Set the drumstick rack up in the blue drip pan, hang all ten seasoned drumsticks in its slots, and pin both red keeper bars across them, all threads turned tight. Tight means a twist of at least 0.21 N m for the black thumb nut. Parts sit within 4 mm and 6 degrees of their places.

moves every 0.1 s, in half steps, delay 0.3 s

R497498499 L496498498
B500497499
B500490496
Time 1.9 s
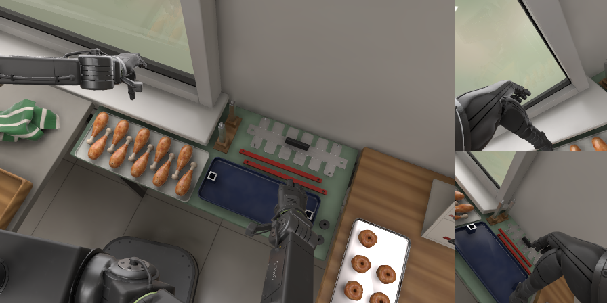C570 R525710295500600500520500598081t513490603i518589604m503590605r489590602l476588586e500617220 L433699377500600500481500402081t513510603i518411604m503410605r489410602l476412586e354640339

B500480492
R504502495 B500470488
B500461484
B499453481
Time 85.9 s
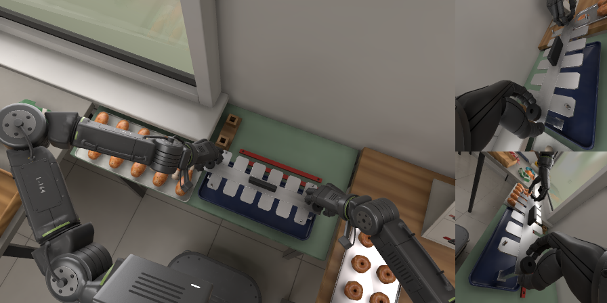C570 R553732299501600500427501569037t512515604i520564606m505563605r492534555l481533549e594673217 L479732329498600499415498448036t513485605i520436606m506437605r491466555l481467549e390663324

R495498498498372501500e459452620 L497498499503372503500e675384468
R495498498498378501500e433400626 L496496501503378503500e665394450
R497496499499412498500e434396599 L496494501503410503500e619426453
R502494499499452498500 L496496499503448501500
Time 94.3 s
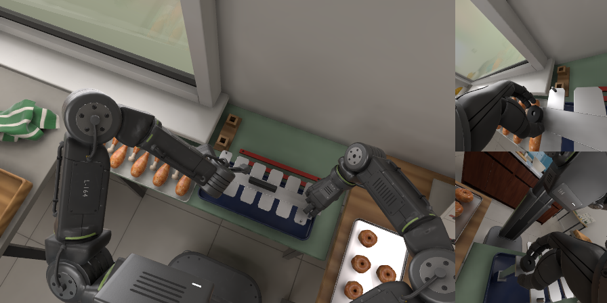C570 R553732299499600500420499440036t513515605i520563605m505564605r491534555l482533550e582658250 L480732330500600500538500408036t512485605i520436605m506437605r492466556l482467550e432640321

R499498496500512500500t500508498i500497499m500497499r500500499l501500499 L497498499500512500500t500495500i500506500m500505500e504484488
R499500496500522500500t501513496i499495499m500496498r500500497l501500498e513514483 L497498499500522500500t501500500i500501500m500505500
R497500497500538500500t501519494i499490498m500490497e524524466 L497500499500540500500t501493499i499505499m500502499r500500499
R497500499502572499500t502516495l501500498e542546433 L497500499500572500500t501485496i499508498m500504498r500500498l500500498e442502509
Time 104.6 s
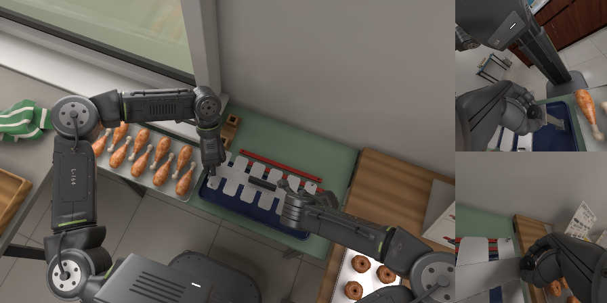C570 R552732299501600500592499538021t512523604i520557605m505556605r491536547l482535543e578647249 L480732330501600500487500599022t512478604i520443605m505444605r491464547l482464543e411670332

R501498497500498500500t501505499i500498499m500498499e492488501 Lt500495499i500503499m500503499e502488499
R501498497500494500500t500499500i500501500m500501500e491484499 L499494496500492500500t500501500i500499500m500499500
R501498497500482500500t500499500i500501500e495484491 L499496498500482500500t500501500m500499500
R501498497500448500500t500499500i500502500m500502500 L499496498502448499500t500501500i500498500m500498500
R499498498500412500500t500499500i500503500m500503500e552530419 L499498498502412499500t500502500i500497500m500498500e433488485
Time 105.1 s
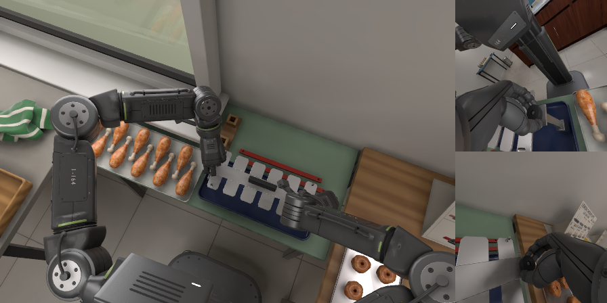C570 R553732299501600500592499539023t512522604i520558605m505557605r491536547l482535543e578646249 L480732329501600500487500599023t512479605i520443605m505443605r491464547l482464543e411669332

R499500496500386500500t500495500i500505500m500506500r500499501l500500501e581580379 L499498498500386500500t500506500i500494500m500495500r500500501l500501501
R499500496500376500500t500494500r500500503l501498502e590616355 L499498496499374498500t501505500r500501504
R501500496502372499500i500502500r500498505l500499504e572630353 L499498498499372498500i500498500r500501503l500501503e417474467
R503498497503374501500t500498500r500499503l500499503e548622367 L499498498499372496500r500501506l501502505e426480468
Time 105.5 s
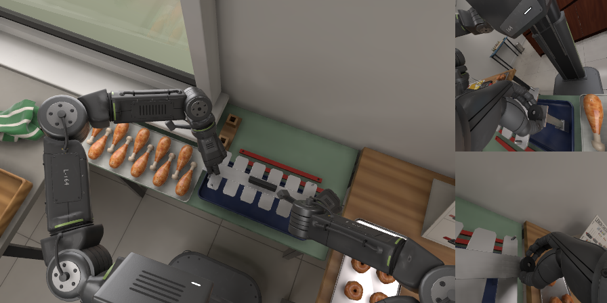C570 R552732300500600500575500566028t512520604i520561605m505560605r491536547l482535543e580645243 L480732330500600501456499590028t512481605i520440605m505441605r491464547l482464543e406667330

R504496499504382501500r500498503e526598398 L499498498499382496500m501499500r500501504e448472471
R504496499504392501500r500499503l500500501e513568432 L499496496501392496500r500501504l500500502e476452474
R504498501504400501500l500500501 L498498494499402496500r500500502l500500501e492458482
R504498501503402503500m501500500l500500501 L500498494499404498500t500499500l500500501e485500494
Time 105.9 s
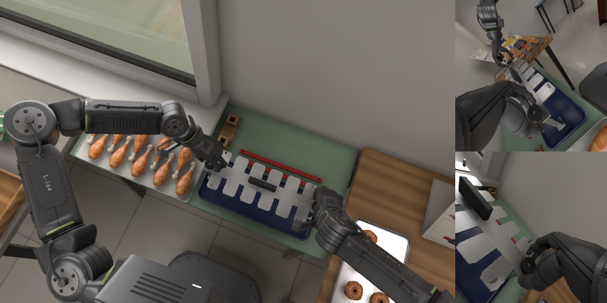C570 R552732299501600499521501598037t512514604i520564605m505564605r492534552l482533546e592664221 L480732330499600501411498545036t513485605i520437605m505437605r491466551l482466546e393663326

R503498501503402503500r500500501l501500501 L501498496499404498500
R500498500501394502500r500500501l501500501 L500496500501394497500
R498498501501384502500l500500501 L501496502503382497500
R498496501501376502500l500500501 L503496501503374497500
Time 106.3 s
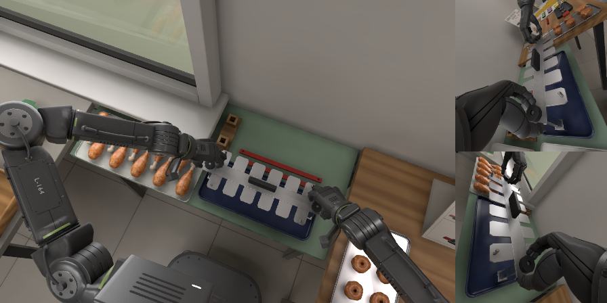C570 R553732299501600500455501589037t512514604i520564605m505564605r492533554l482533548e594672213 L479732329498600500402498480036t513485605i520437605m506436605r491466555l482467549e389657322

R496496501501372504500l500500501 L503496501503370497500e598488532
R496496499501372504500e484496603 L502498499501370497500e632444520
R496498499501370502500l500500501 L499498498502372499500e659408501
R495498498500372500500e464464616 L499498498503372501500e672390477
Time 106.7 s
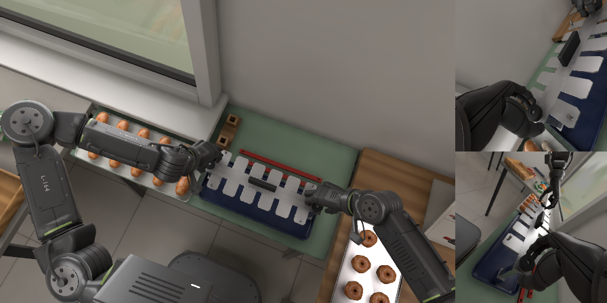C570 R553732299501600500410501543037t512514604i520564605m506564605r492533555l482533549e594673220 L479732329499600500435499424036t513485605i520437605m506436605r491466555l482467549e392662325

R495500498498372501500e437410630 L497496499503374503500e670392454
R497498499497400499500e430392611 L496496499503398503500e634418452
R502494499499440498500 L496494501503438503500
L496496499501472502500
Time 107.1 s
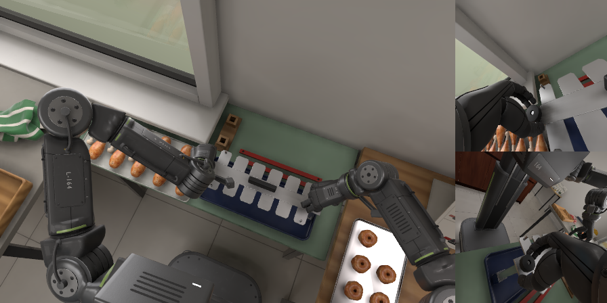C570 R553732299499600501404499471037t512514604i520564605m506564605r492533555l482533550e591672236 L480732329501600499503499400036t513485605i520437605m506436605r491466555l482467549e415651327

hold
hold
hold
hold
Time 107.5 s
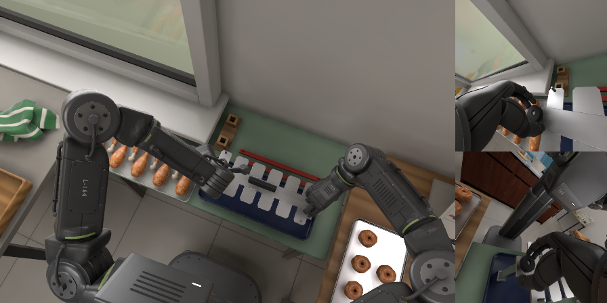C570 R553732299498600500420499440037t512514604i520564605m506564605r492533555l482533550e583659250 L480732329500600500538500407036t513485605i520437605m506436605r491466555l482467549e431641321

hold
L496500499
L496502499
hold
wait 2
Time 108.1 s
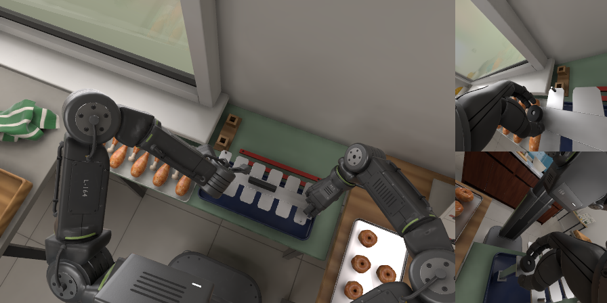C570 R553732299499600500420499439037t512514604i520564605m506564605r492533555l482533550e582658250 L480732329500600500538500408036t513485605i520437605m506436605r491466555l482467549e432641321

L497498499t500499500m500501500
R497498499500502500500t500506500i500494500m500494500 L497498499500502500500t500494500i500506500m500506500e506492494
R497498499500504500500t500511500i500489500m500490500 L497498499500504500500i500510500m500510500e509486490
R497498499500508500500t501504500i500498500m500498500 L497500499500508500500t500495500i500505500m500505500e510482486
R497500499500512500500t501511498i499495498m499495498r500501498l501500498 L497500499500512500500t499500500i499505500m500505500e506484487
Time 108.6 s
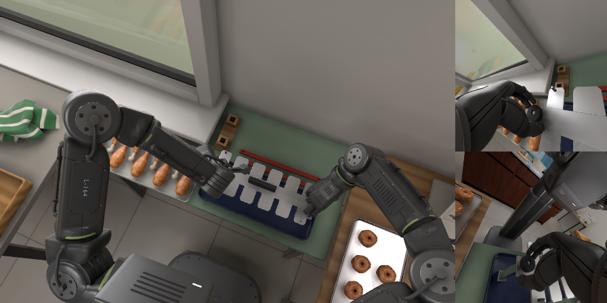C570 R553732299499600500420499439037t512514604i520564605m506564605r492533555l482533550e582658250 L480732329500600500538500408035t513485605i520437605m506436605r491466555l482467549e432641321

R497500499500522500500t502517496i499493498m499493497r500500497e512514485 L497500499500524500500t500492498i499502499m500502499
R496500499500540500500t501517495i499491498m499491497e523524469 L497500499500540500500t501485496i499506498m499506497r500500497l501500498
R496500499499572498500t502517495i499491498m500491497r500500498l500500498e541546435 L497500499500572500500t502478493i499508497m499508496e444502509
R497500497500604500500i498490498m500490497r500500498e551562402 L499500498500604500500t501483495i499508498m500507497e393530526
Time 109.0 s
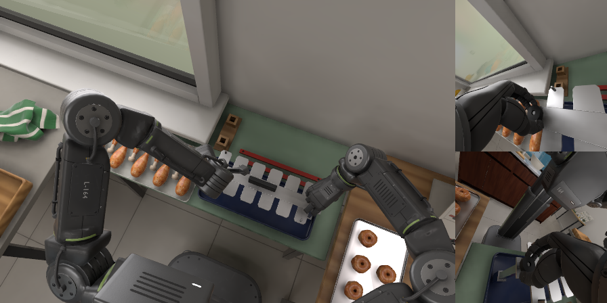C570 R553732299499600500418499442025t513521604i520558605m506558605r492534555l482533549e583658249 L480732329500600500535500406025t513481605i520443605m506443606r491466555l482467549e433638319

R499498496500626500500t501517495r500500498l501500498e550566381 L499498498500626500500t500486496i499507498m500505498r500500498l501500498e342570539
R499498498500636500500r500500498l501501498 L499498496502636499500t500485496i499508498m500506498r500500498e316606538
R497498499500640500500e526532383 L496500499501638497500t500483495i499509497m500508497r500500498l500500498e314620519
R498498501503640501500i499491497r500500498l500500498 L494500500501638497500i499510497r500500498l500500498e341616499
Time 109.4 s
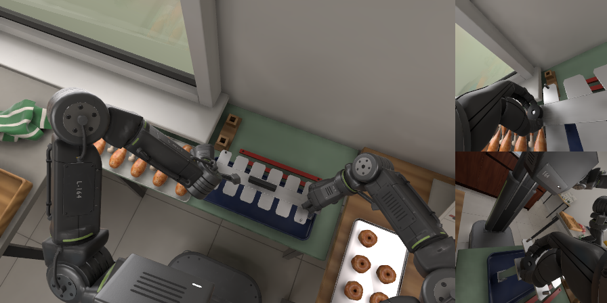C570 R553732299500600500404500474022t513523604i520557605m505558605r492534552l482533547e588664241 L480732330499600500500500400022t514478604i520443605m505445605r492466553l482467548e425638320

R497500499503632501500e507516415 L494500502501632497500r500500498e380592488
R497500499503624503500e504520437 L496500501501626497500t501482495i499509498r500500498l500499498e425554485
R497500497503616503500e503530459 L499498503501618497500e463528491
R497498499503612501500r500501499l500501499e502532482 L501498504501610496500
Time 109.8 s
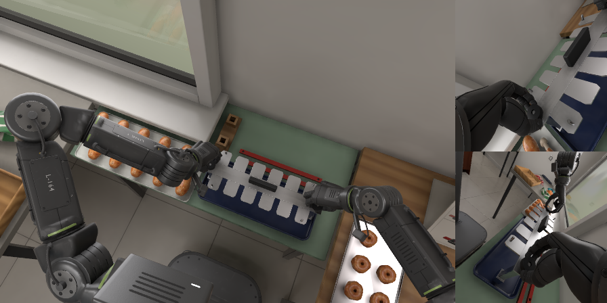C570 R553732299501600499414502550022t512523604i520556605m505557605r492534550l483534545e594670221 L480732329498600500429499429022t513478604i520444605m505444605r492466551l482467545e396655324

R498498501502612499500 L501498504499608496500t500483495r500499499l500499499
R499498503502620499500 L501498502497616499500
R499498503502628499500e497490573 L499498498497628499500
R501498502504634499500t503518494r499501499l500501500e491472603 L501498497497636497500
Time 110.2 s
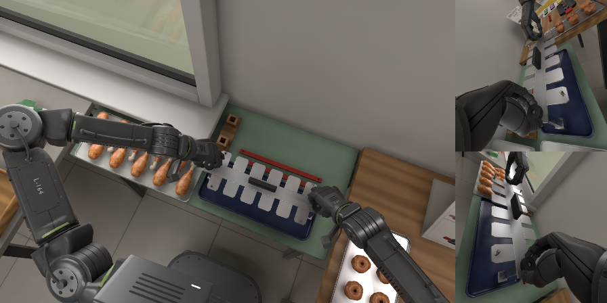C570 R552732299500600500465501594021t511523604i520556605m505557605r492534548l482534544e594674212 L479732329498600502400499492022t513478604i520443605m505444605r492466549l482466543e387662323

R497500503502634499500e468418640 L501498496495636498500i498510497r500499499
R496500501499636498500e429352668 L501498496496636499500e604518532
R502498499498634494500e393324670 L501498496498632501500e617484526
R508496497499602492500e401362625 L499498498498600501500e594472516
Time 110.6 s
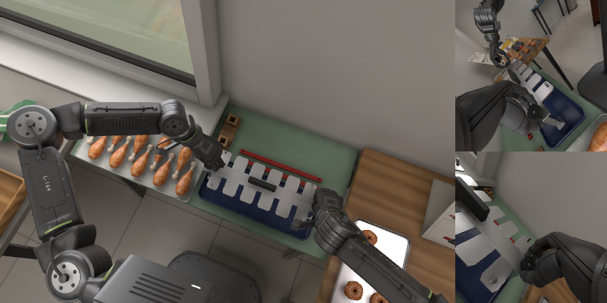C570 R552732299499600499534501594022t511522604i520556605m505557605r492534548l482535543e594674221 L479732330499600502418498557022t513478604i520443605m505444605r492466548l482465543e392671327

R508494497499560492500e435426569
R505496496e470472529 Lt499485496i499508498m500506498r499499499
Lt499488497i500507499m500505499
hold
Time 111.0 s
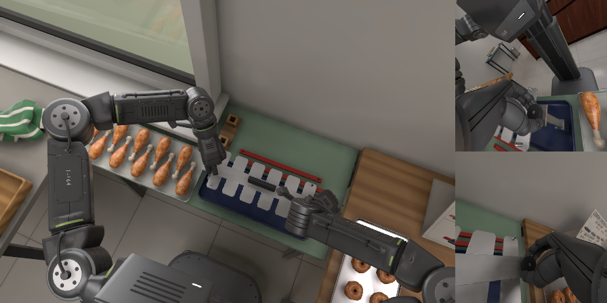C570 R551732300498600500585502553021t511523604i520556605m505558605r491535547l482535543e582651246 L479732330501600501471499596022t513478604i520443605m505444605r492465547l482465543e408671331

Li499507498
Lt500488497
hold
hold
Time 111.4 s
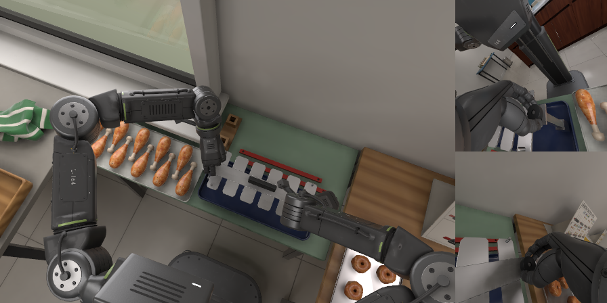C570 R552732299501600500592499538021t511522604i520556605m505557605r491535547l482535543e578647249 L480732330501600500487500599022t512478604i520443605m505444605r491464547l482465543e411670332

hold
R501498497t502510497i499496499m500495498r500501500 L499498496t500493498i500504499m500503499
R501498497500498500500t500501500i500499500m500499500r500500499e494490500 L499498496500498500500t500499500i500501500m500501500e504490499
R501498497500492500500t500499500i500501500m500501500r500499500 L499498496500494500500t500501500i500499500m500499500e499490498
R499498498500482500500t500499500i500502500m500502500r500499500 L499498498500482500500t500501500i500498500m500498500e490490497
R499498498500448500500t500499500i500502500m500503500 L499500498500450500500t500501500i500497500m500497500
R499498498500414500500t500498500i500503500m500503500r500501500e549524420 L499500498502414499500t500502500i500497500m500497500e433490485
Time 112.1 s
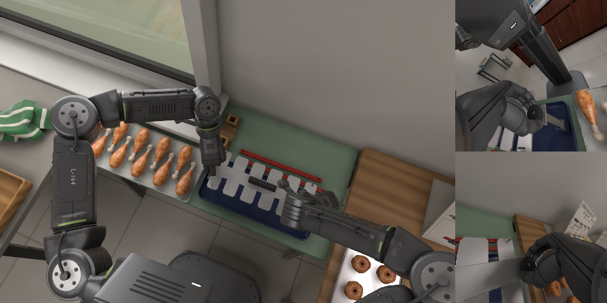C570 R553732299501600500592499538023t511521604i520556605m505557605r491535547l482535543e578647249 L479732330501600500486500599023t512479604i520443605m505443605r491464547l482465543e411669332

R499498498500386500500t500495500i500505500m500504500r500500503l500500501e575566379 L499498496502386499500t501505500i500495500m500495500r500500501l500500501
R499498496501374502500t500495500r500499503l500498504e582606356 L499496496499374498500t501504500i500497500r500502505l500502504
R501500496503372501500t501496500i500503500r500499505l500499503e572628353 L499496496499370498500i500498500r500501504l500501503e419474467
R503498497504372501500t501499500m500501500l501498504e548622369 L499498498499372496500r500501506l501501505e430478467
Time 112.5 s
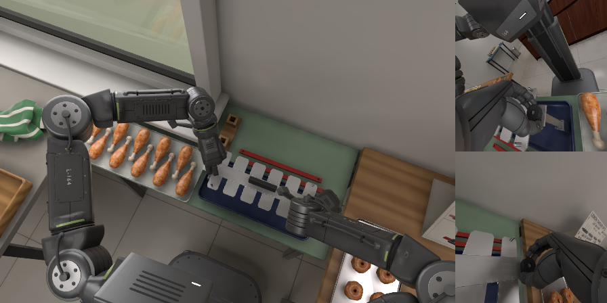C570 R553732300501600499580500559028t512519604i520559605m505560605r491535547l482535543e581647243 L480733330500600501464500593028t512481605i520440605m505440606r491464547l482465543e406668331

R504498499504382501500r500499503l501499503e527598400 L499498498499382496500e450470471
R504498499504392501500t500501500r500500502e511568435 L499498498501394496500r500501504l501501503e477452476
R504498499504400501500r500500502 L499496496499402496500r500500502e490462482
R502496499503402501500l500500501 L500496494499404498500l500500501e485502494
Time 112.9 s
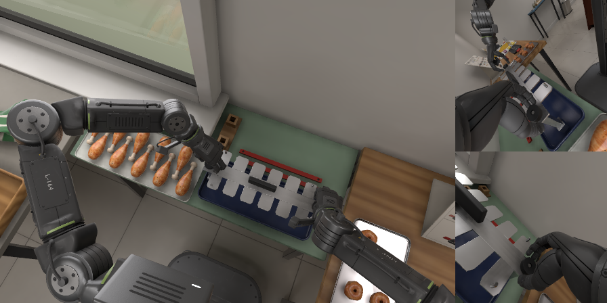C570 R552732299500600499521501598037t512514604i520563605m505563605r491534552l482534547e592664221 L479733330499600502411498545036t512485605i520437605m505437605r491465551l482466546e392663326

R501496502503402503500r500500501l500500501 L501498496499402498500e489538506
R499496503501394504500 L502496499501394497500
R499498503501386502500 L501496504503382497500
R498498501501376502500 L501496502503374497500e567508530
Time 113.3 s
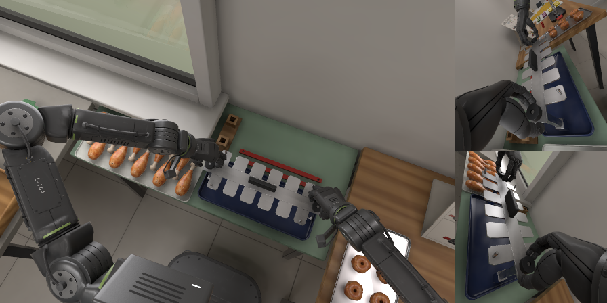C570 R553732299501600500461501592036t513515604i520563605m505564605r492533555l482533549e594673212 L479733329499600500401499487036t512485605i520437605m505436606r491466555l482467550e388658322

R497498499501372504500 L503496501503370497500e603474530
R497496499501370504500e484498603 L502498499503372497500e639430518
R497496499501370502500 L502498499502372499500e664400499
R496498499501372502500e464468616 L497498499503372501500e676386476
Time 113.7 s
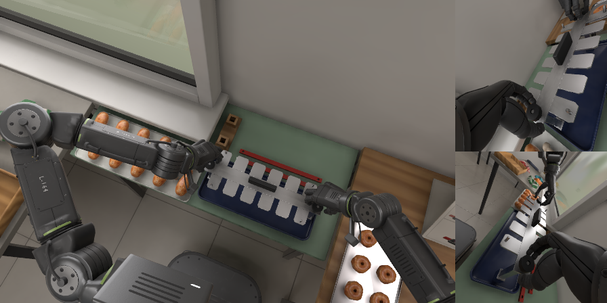C570 R553732299501600500414501551036t513515604i520563605m505564605r492533555l482533550e594673220 L479732329499600499428499430036t512485605i520437605m505436606r491466555l482467550e392664325

R494500500498374501500e438412629 L496496499501374504500e672392452
R497498499500400500500e430392611 L496496499503398503500e636418451
R502494499499440498500 L496496499503436503500
hold
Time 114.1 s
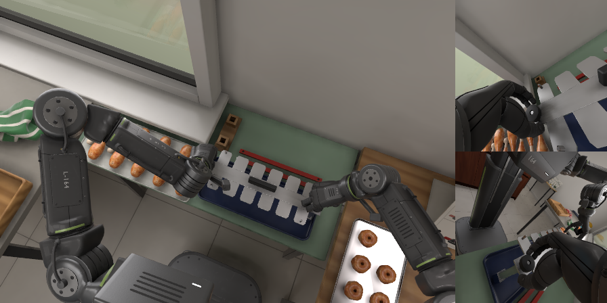C570 R553732299499600501402499480036t513515604i520563605m505564605r492533555l482533550e591672236 L480733329501600499493499400036t512485605i520437605m505436606r491466555l482467550e415651327

hold
hold
hold
R497498499499502498500t500503500i500497500m500497500 L498500501500502500500t500496500i500503500m500504500e504494494
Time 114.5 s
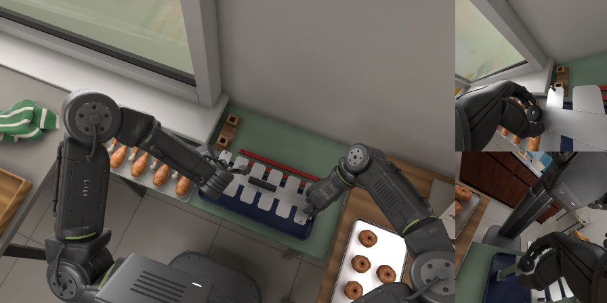C570 R553732300498600500420498440036t513515604i520563605m505564605r492533555l482533550e583659250 L480732329500600500537500407036t512485605i520437605m505436606r491466555l482467550e432640321

R497498499499504498500t500509500i500492500m500491500 L498500501500504500500t500491500i500509500m500506500e506488492
R497498497499508498500t500503500i500499500m500499500 L497498499500508500500t500495500i500505500e508482487
R497500497500512500500t501508499i499497500m500497499r500501499l500500499 L497498499500512500500t500495500i500505500m500506500e504482488
R497500497500524500500t501513497i499495499m500496498r500500498l501500498e515516482 L497498499500524500500t500499500i499501500m500501500
